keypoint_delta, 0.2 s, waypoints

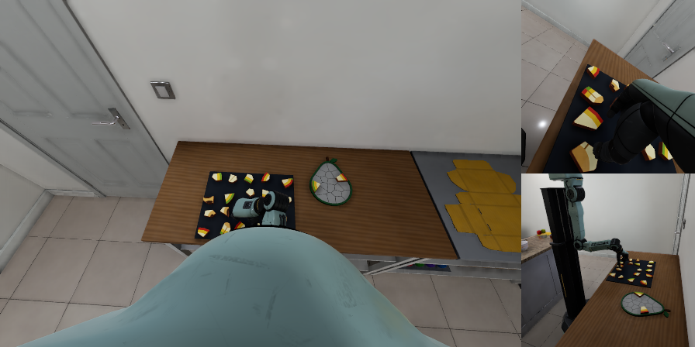R -66 854 317, 1 100 1, -95 1 32, 35, tips 19 19 148, 19 93 150, 8 53 90, -14 49 80. Base. Camera 1762, 0 83 55, 100 0 0

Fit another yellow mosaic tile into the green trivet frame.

R478510487493501506499499490t500500500i500499500m500500499r500500500 B500500501
